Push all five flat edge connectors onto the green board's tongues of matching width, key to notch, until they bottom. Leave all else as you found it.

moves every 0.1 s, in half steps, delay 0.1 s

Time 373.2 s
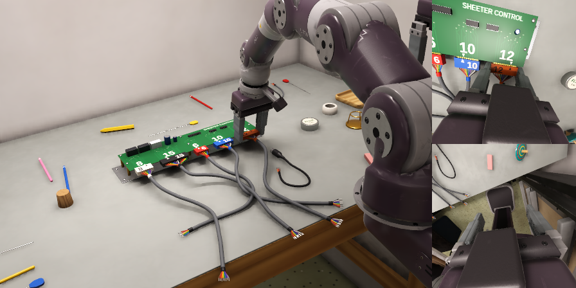C528 R601577462500600501595500531094e636484415 L510634513490598518588500548055e533542447

hold
hold
hold
L502496496500500500500
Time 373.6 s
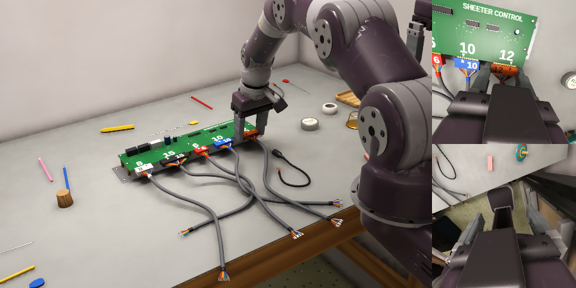C528 R601577463500600501595500531094e636484415 L510634513489597519588500548055e534540447

hold
hold
L502496496
L501498499
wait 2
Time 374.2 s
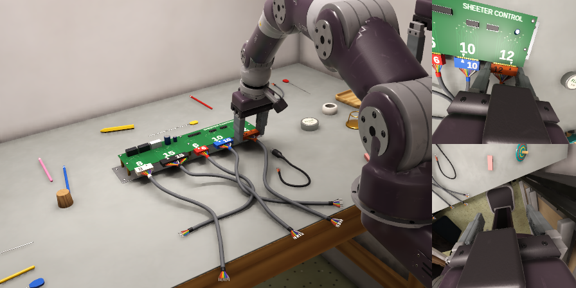C528 R601577463500600501595500531094e636484415 L510634513489598519588500548055e534540447

hold
L500498497500500500511
hold
hold
L503490497
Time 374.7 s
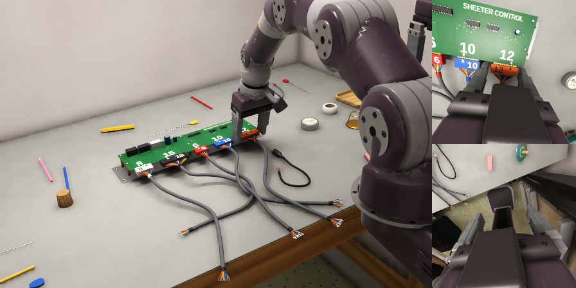C528 R601577463500600501595500531094e636484415 L510634513489598519588500548066e534540447

L504482496
L506464492497500500500
L506444489
L512432478
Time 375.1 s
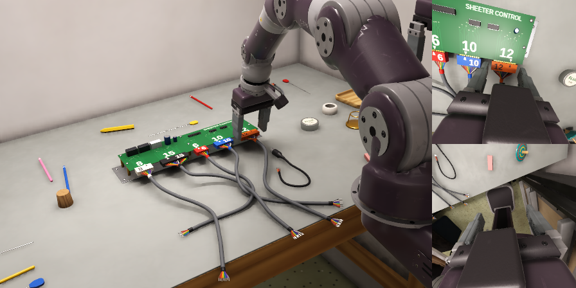C528 R601577463500600501595500531094e636484415 L511630512489598519588500548066e534537446

L523426460
L528430450500500500500
L526440452
L520456463
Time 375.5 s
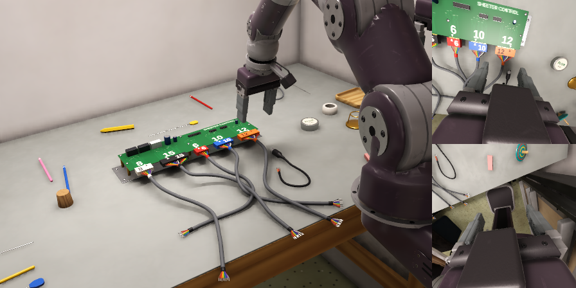C528 R601577463500600501595500531094e636484415 L515616505489598519588500548066e537521439

L512472475
L508486485
hold
hold
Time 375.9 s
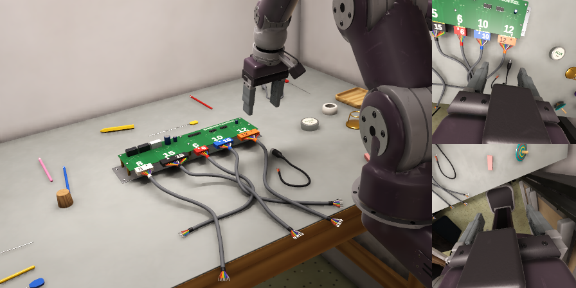C528 R601577463500600501595500531094e636484415 L518609499489598519588500548066e539514434

hold
hold
hold
hold
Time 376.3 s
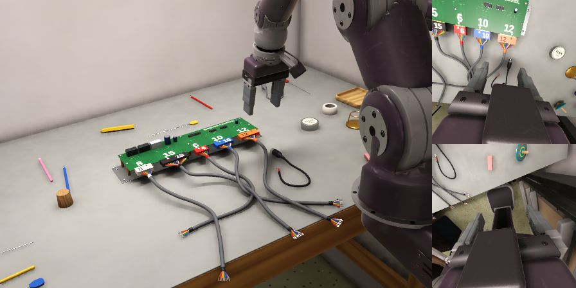C528 R601577463500600501595500531094e636484415 L518609499489598519588500548066e539514434

hold
hold
hold
hold
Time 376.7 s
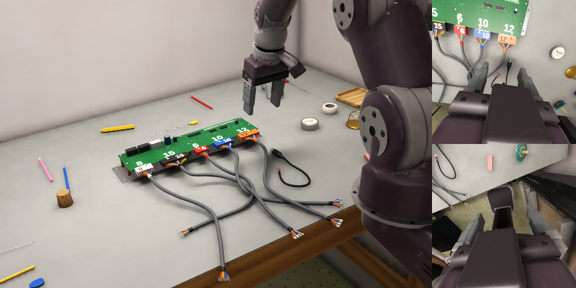C528 R601577463500600501595500531094e636484415 L518609499489598519588500548066e539514434

done
